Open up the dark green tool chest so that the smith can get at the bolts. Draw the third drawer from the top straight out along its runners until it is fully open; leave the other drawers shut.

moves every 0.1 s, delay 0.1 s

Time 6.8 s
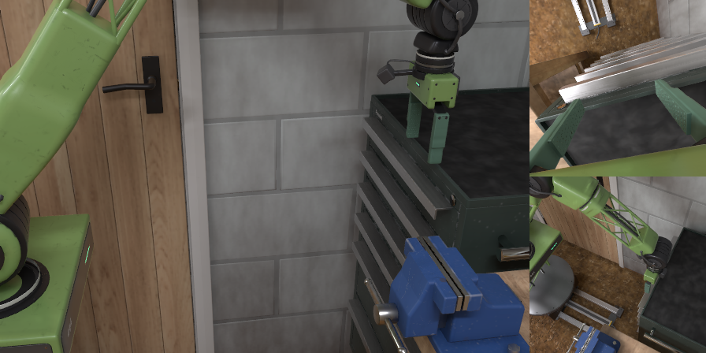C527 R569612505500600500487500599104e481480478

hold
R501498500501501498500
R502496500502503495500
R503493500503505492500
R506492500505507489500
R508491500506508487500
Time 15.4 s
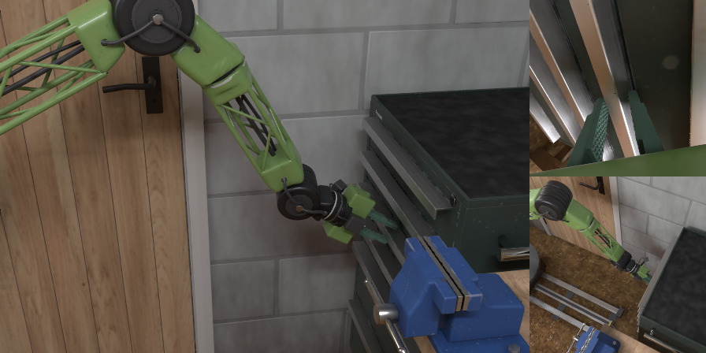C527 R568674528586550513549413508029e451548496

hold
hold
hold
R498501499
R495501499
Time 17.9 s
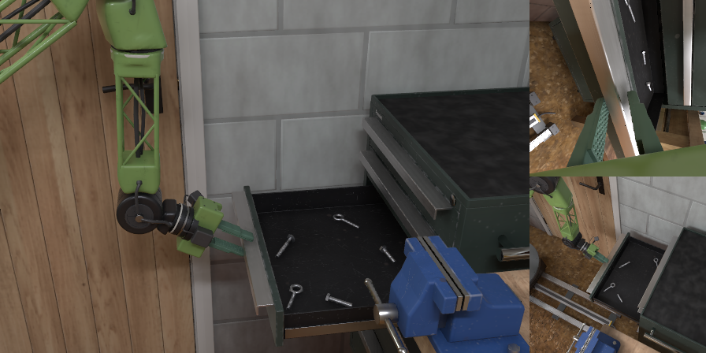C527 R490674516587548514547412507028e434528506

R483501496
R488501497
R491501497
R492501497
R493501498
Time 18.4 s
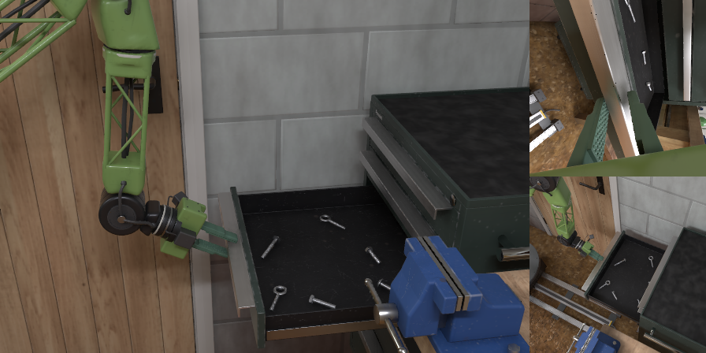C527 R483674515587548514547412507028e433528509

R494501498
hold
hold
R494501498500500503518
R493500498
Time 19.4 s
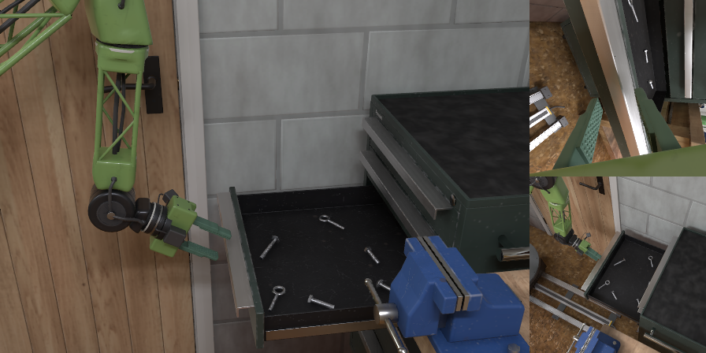C527 R477672513586550514549413507046e431526509

R479488497
R483491497
R488494498
R494497499
hold
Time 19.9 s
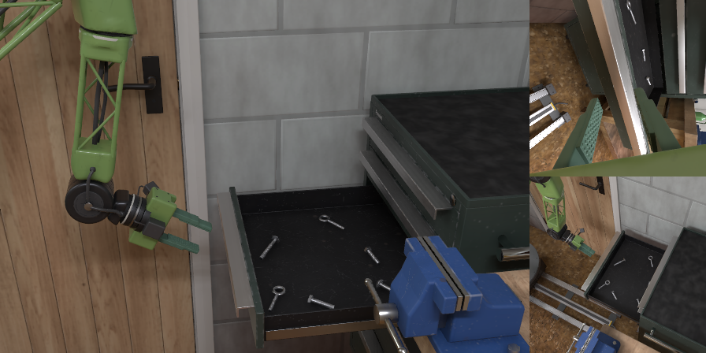C527 R468667512586550514549413507046e427521510

hold
hold
hold
hold
hold
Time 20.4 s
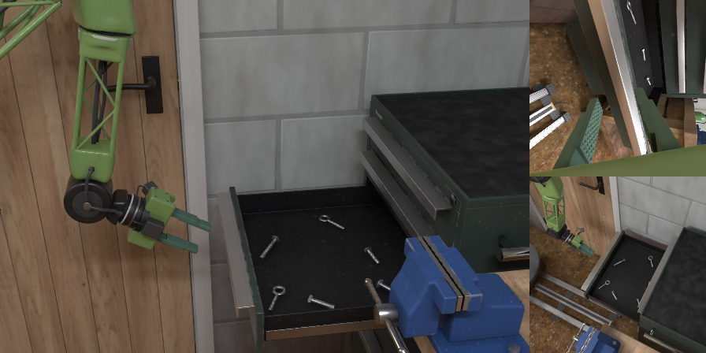C527 R468667512586550514549413507046e426521510

hold
hold
hold
hold
hold
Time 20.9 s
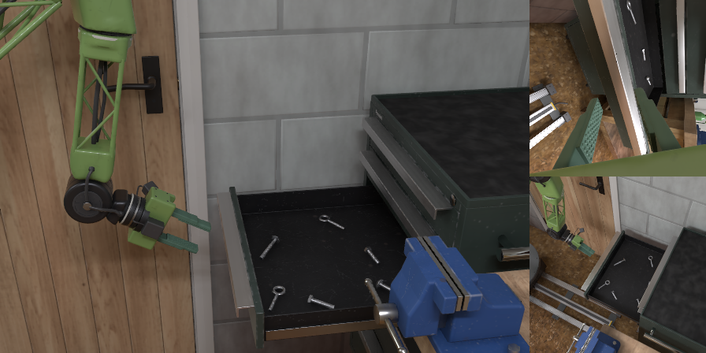C527 R468667512586550514549413507046e426521510

hold
hold
hold
hold
hold
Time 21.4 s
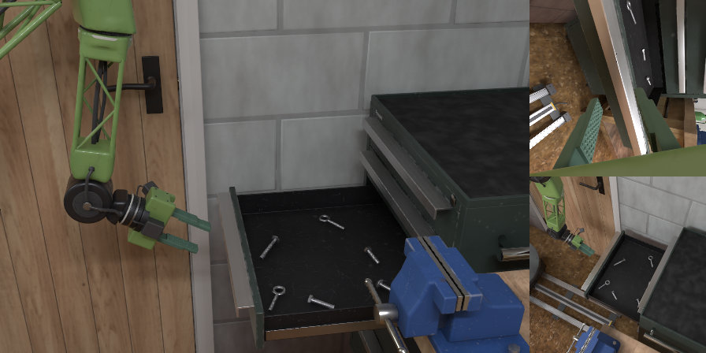C527 R468667512586550514549413507046e426521510

done
